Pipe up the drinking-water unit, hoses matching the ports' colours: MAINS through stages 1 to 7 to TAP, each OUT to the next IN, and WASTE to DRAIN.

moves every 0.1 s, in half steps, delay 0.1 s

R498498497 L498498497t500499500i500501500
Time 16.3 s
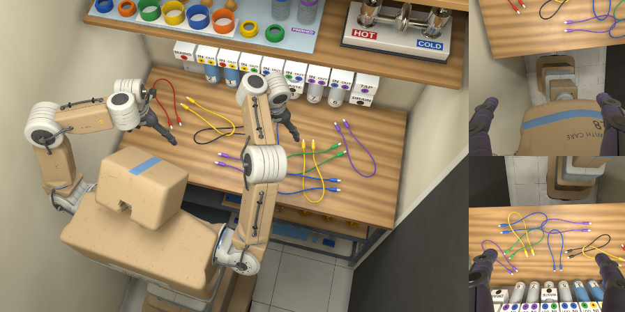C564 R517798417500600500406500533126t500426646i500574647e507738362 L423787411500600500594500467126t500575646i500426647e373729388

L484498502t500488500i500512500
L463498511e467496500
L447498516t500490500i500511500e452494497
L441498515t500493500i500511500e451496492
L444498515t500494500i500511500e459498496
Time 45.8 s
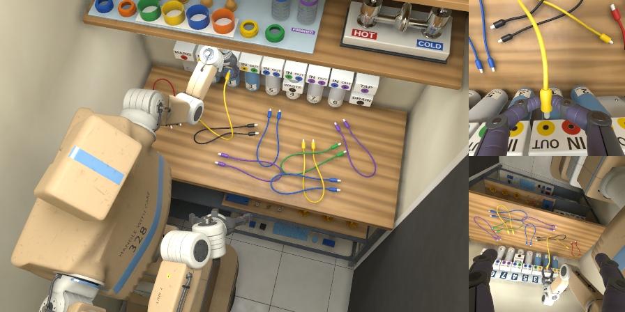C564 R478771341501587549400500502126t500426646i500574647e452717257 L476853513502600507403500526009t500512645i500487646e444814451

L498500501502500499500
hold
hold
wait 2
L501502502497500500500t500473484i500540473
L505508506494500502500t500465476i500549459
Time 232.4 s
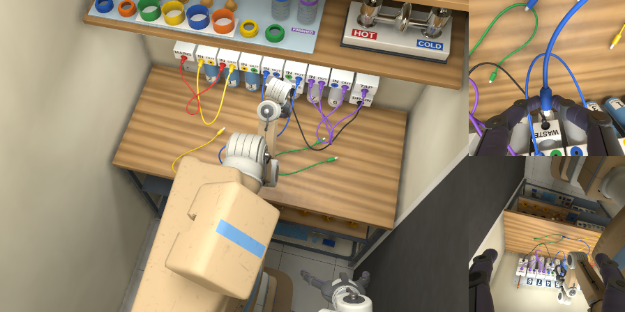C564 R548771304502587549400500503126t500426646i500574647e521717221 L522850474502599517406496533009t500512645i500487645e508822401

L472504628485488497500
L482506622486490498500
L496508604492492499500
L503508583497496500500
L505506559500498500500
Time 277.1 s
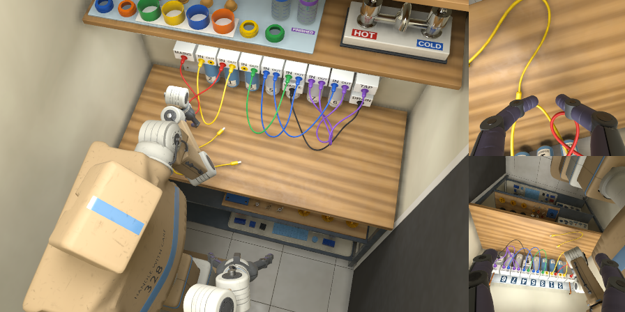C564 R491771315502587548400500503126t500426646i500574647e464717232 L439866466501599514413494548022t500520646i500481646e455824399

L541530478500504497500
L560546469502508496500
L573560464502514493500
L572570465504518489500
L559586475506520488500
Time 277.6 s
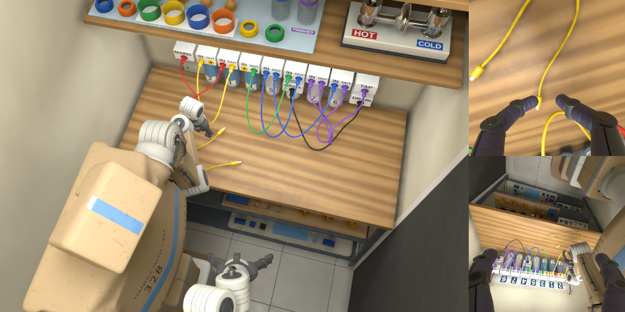C564 R491771315502587549400500503126t500426646i500574647e464717232 L454879460505599515417496556022t500520646i500481646e447826387

L540594490506520488500
L527580525504518489500
L522550561504516489500
L521522577504512492500
L518504569
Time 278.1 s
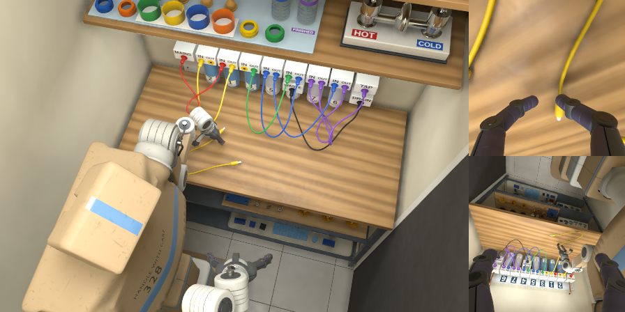C564 R491771315502587549400500503126t500426646i500574647e464717232 L463896470516597517427500568022t500520646i500481646e433826398

L511496550
L503494530502502499500
L500494513t500501500
hold
hold
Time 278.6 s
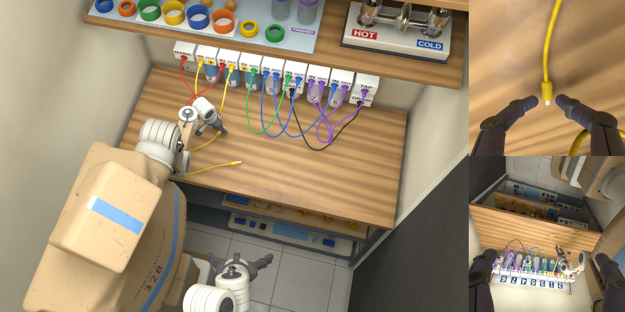C564 R491771315502587549400500503126t500426646i500574647e464717232 L465896476517597517427500569023t500520646i500481646e435825405

hold
hold
L497504500
L496512501
L497518500
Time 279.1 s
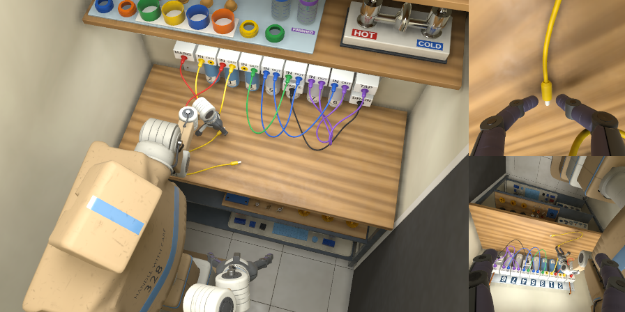C564 R491771315502587548400500503126t500426646i500574647e464717232 L465898476517597517427500569023t500520646i500481646e434825406

L497520500
L497516500
L497508500
hold
L498500497
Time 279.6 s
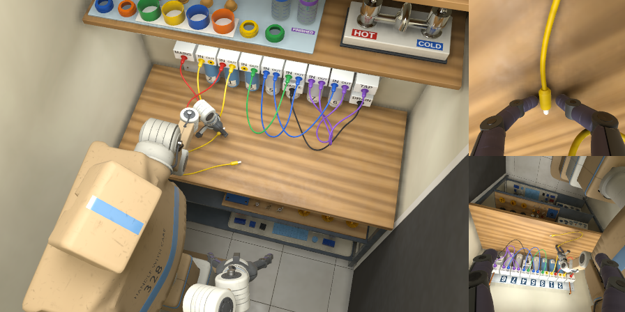C564 R491771315502587549400500503126t500426646i500574647e464717232 L465901477517597518427500569022t500520646i500481646e433824407

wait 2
Lt500496500i500504500
hold
Lt500495500i500504500
Lt500495500i500504500
Lt500495500i500504500
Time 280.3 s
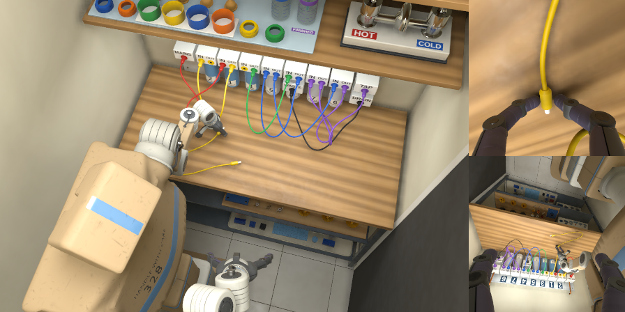C564 R491771315502587548400500503126t500426646i500574647e464717232 L464901477516597518427500568014t500516646i500485646e433824407

Lt500495500i500504500
Lt500494498i500508497
Lt500484493i500522490
Lt500476487i500534480
Lt500474486i500536478
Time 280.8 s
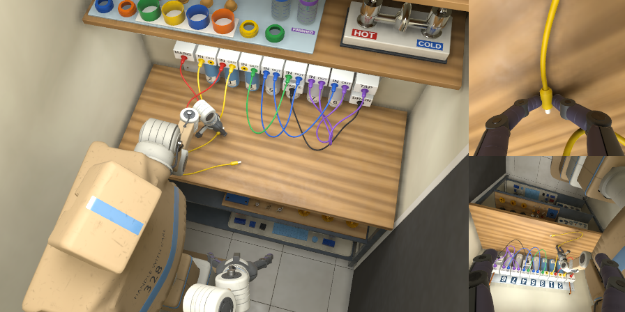C564 R491771315502587548400500503126t500426646i500574647e464717232 L464901477516597518427500568009t500513646i500487646e433824407

L499498488
L495494476i500535479
L486482455501498502500
L473468432503496508500t500480490i500528485e485508421
L466456430507494522500t500485493i500522489e463502422
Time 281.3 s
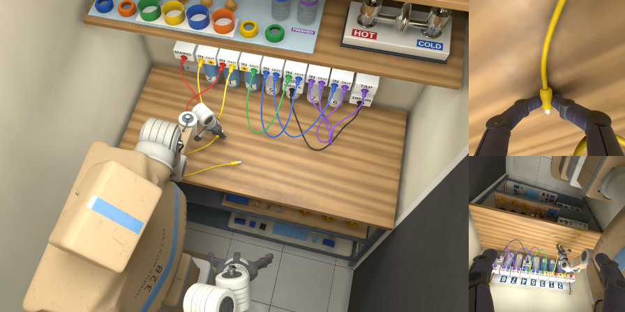C564 R491771315502587548400500503126t500426646i500574647e464717232 L461897466512597520426496567009t500513646i500487646e431826397

L469446450510490540500t500482492i500526487
L476440465512488549500t500478489i500531483
L470426478512486541500t500476487i500534480
L460406490510484533500t500475487i500535479
L450392511508482517500
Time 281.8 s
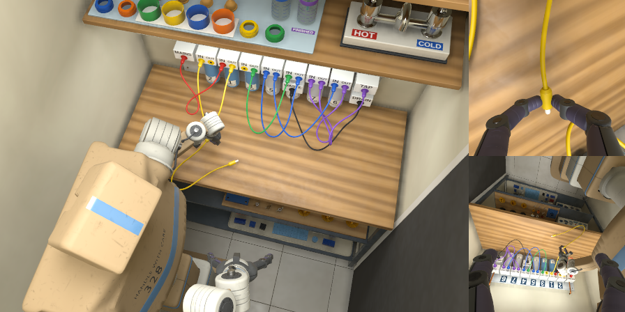C564 R491771315502587548400500503126t500426646i500574647e464717232 L452877461476593529426464556008t500512646i500487646e412821402

L443386524505482506500
L434392538503482498500
L430400554502480493500
L436412571501482484500
L449418587499482476500
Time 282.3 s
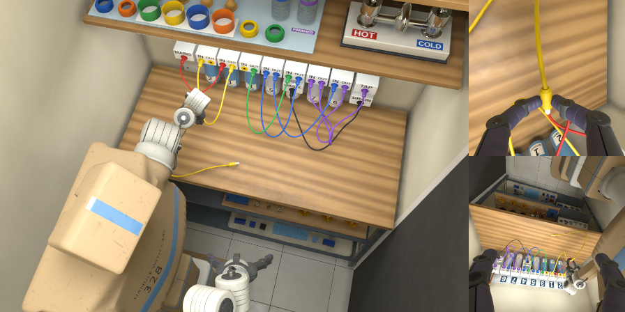C564 R491771315502587549400500503126t500426646i500574647e464717232 L438854472478594527416468544008t500512646i500487646e418823402

L479438601497482472500
L512458611496482475500
L541480612496484478500
L557494607496486478500
L562506601497488480500
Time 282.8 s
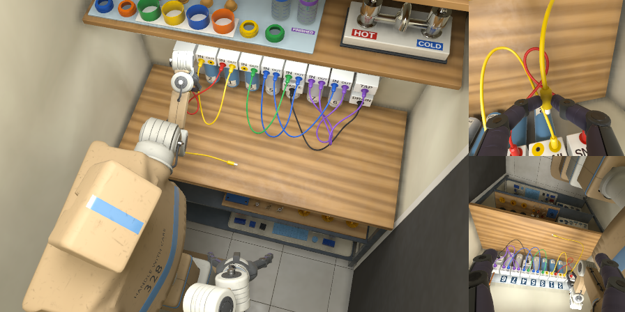C564 R491771315502587548400500503126t500426646i500574647e464717232 L445847502498598520405492531008t500512646i500487646e436817427

L563512595498490481500
L552518584500492487500
L538522569501496492500
L522520549
L510514530
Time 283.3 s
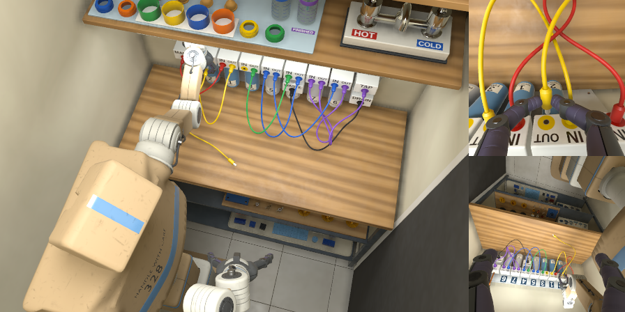C564 R491771315502587549400500503126t500426646i500574647e464717232 L456852520505598518404500526008t500512646i500487646e446805442

L503506513
Lt500477488i500533481
L499496498t500483492i500525488
Lt500489495i500517493
hold
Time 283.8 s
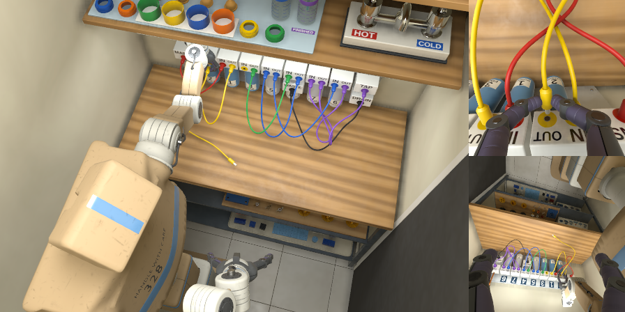C564 R491771315502587549400500503126t500426646i500574647e464717232 L456853522505598519404500526009t500513646i500487646e446803443

Li500518492
L497496500t500487494i500520491
L499496506496502501500t500481491i500528486
L501494512494504502500i500529485
L503494513496504501500
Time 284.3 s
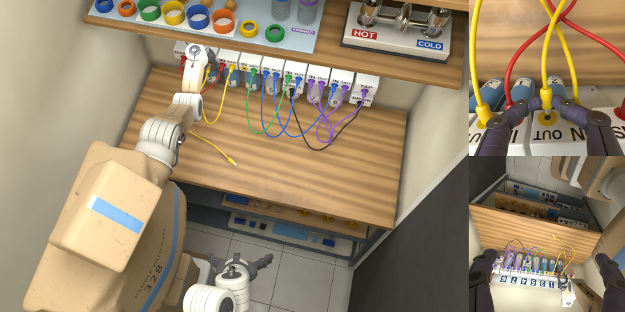C564 R491771315502587549400500503126t500426646i500574647e464717232 L457853523505598517404500528009t500513646i500487646e447800446

L501494512
L500496510
L501494512500500500500
L502496516t500476487i500534480
L503496520t500473484i500538475
